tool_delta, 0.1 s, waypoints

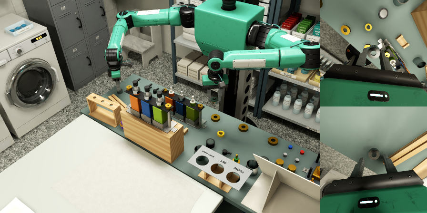R -322 1112 1509, 0 100 0, 14 0 -99, 52. L 187 958 1159, 1 100 0, -100 1 2, 35. Base. Camera 1162, -5 65 76, 100 7 0

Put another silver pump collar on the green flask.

R499500500499500502500 L454568487499500466494 B500500500
